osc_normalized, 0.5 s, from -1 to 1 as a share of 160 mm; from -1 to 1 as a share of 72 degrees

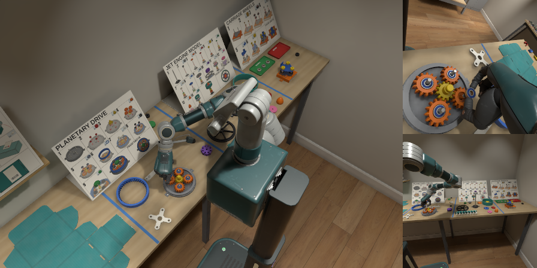R 399 -33 53, -1 1 -100, -48 88 1, 7, tips 17 32 106, 18 64 108, 7 45 63, -10 42 56, -22 42 51. Base. Camera -150 525 1351, 34 -51 -79, -83 -56 0

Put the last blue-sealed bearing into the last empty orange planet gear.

[0.001, 0.004, -0.037, -0.002, 0.016, 0.001, 1.00, 0.000, 0.000, 0.000, 0.000, 0.000, 0.000, 0.000, 0.000, 0.000, 0.000, 0.000, 0.000, 0.000, 0.000, 0.000, 0.000, 0.000, 0.000]
